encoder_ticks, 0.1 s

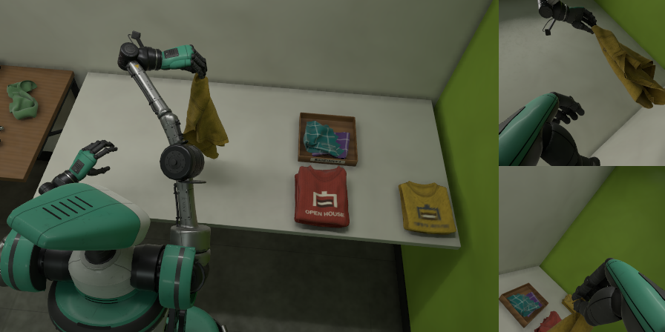R joints 135 -3 -104 37 47 -116 76, 610 -167 1345, 20 -53 -82, 29 -77 57, 0, tips 13 39 124, 21 49 125, 3 50 127, -13 47 121, -27 49 109. L joints -10 48 6 140 49 -17 2, 467 147 1025, 69 -45 -56, -47 32 -83, 70, tips 15 -4 124, 21 -89 126, 4 -89 125, -13 -89 122, -27 -91 108. Torso joints 230. Base. Camera -360 -400 2262, 57 4 -82, 11 -99 2
3588,2008,866,2468,2582,732,2912,0,13,39,124,21,49,125,3,50,127,-13,47,121,-27,49,109,1940,2595,2111,3645,2602,1851,2072,70,15,-4,124,21,-89,126,4,-89,125,-13,-89,122,-27,-91,108,230,0,0,2048

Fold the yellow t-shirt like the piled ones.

3588,2008,866,2468,2582,732,2912,0,21,77,102,18,26,113,5,35,118,-13,48,121,-27,50,109,1940,2594,2111,3646,2601,1850,2072,70,15,-4,124,21,-89,126,4,-89,125,-13,-89,122,-28,-91,108,230,0,0,2048
